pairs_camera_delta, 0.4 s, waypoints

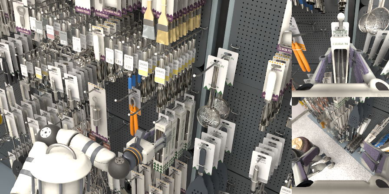R 147 364 1140, -21 25 94, 98 7 20, 120. L 54 125 1431, 60 -42 68, 80 35 -49, 42. Camera 2050, 3 -84 -54

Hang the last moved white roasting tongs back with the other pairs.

R: position x=+0 y=+0 z=+0 | L: position x=+0 y=+0 z=+0 rotation rx=+0.0 ry=+0.0 rz=+0.1 grip=+24
